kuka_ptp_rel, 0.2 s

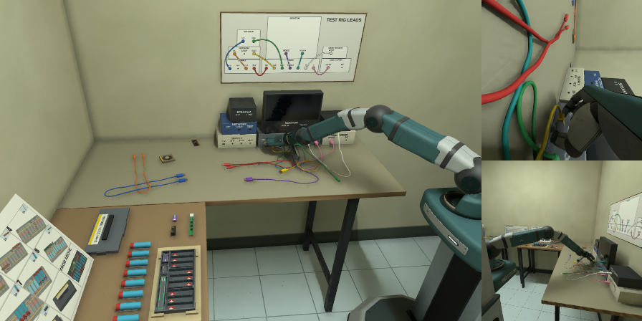R joints 54 71 56 -11 -56, 528 -687 842, -8 -75 -66, 97 -22 13, 4, tips 17 34 106, 18 60 108, 6 45 63. Torso joints 606. Base. Camera 862 762 1633, -11 -85 -51, -99 11 2

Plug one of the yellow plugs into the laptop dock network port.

PTP_REL {A1 0.09, A2 0.84, A3 -1.54, A4 0.71, A5 -0.04}
GRIP(0.0)
